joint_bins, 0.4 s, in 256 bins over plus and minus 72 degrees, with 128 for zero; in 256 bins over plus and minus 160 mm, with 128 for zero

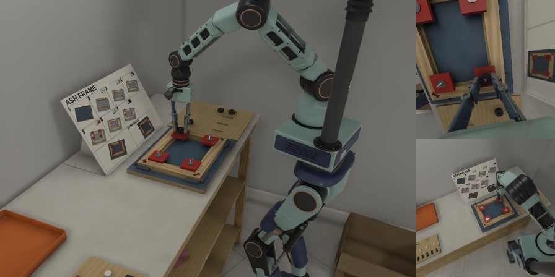R joints -54 43 -39 102 36 48 65, 485 209 69, 0 0 -100, 93 38 0, 31. Torso joints 401. Base. Camera -371 1191 772, 51 -70 -50, -79 -61 4

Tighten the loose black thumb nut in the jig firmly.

116 137 109 127 145 137 201 46 128 128 128 128
